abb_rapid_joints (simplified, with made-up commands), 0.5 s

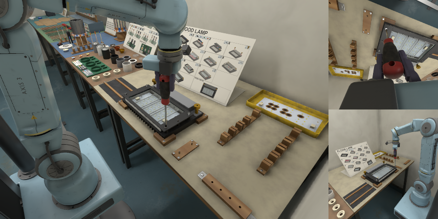R joints 10 1 -8 107 -25 86 107, 405 -113 219, 0 0 -100, -49 87 0, 31. Torso joints 337. Base. Camera 99 -479 499, 48 63 -61, 78 -63 -3
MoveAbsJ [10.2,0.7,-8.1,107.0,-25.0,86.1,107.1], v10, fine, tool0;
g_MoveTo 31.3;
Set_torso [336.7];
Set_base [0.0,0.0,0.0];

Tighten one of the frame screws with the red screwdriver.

MoveAbsJ [10.2,0.5,-8.3,107.6,-25.0,85.2,117.8], v10, fine, tool0;
g_MoveTo 25.3;
Set_base [0.0,-0.1,0.0];
